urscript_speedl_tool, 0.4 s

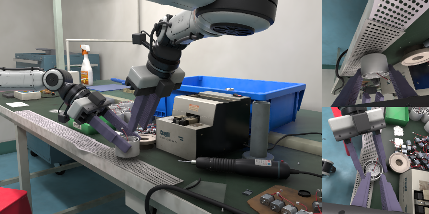R -56 192 776, -32 84 43, 76 -4 65, 23. L -78 248 798, 77 60 -24, 29 0 96, 61. Camera 292, 0 19 98, 100 0 0

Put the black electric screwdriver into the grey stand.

speedl(in_tool([-0.158, 0.067, -0.150, 0.03, -0.37, -0.44]), a=5) # right
rq_move(178) # right
speedl(in_tool([-0.037, 0.081, -0.117, -0.26, 0.00, -0.19]), a=5) # left
rq_move(152) # left
